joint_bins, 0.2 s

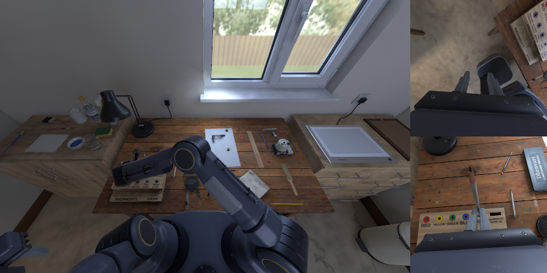R joints -53 84 24 64 -79 64 107, 394 310 106, 56 0 -83, 1 -100 0, 6. L joints 28 -36 -42 120 -32 70 -12, 27 469 284, 0 0 -100, 76 -65 0, 40. Torso joints 521. Base. Head 0 50. Camera 48 3 780, 64 0 -77, 0 -100 0

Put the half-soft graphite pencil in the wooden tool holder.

118 130 118 135 117 127 149 0 128 128 128 128 128 128 128 94 128 128 128 128 128 128
